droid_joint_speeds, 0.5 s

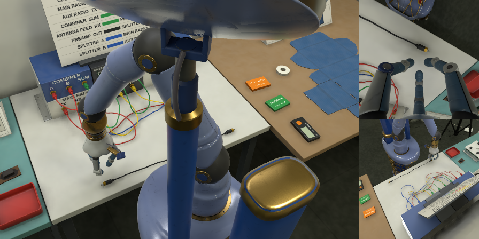R joints -42 17 -4 131 5 31 -53, 322 216 71, 0 3 -100, 6 100 3, 25, tips 0 -20 146, 18 10 147, -17 10 147. Torso joints 505. Base. Camera -390 350 1024, 59 -34 -73, -49 -87 2

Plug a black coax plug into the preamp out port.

[-0.05, 0.06, 0.03, -0.02, -0.03, -0.03, 0.03, 0.82, 0.000, 0.000, 0.000, 0.000, 0.000, 0.000, 0.000, 0.000, 0.000, 0.000, 0.000, 0.000, 0.000]
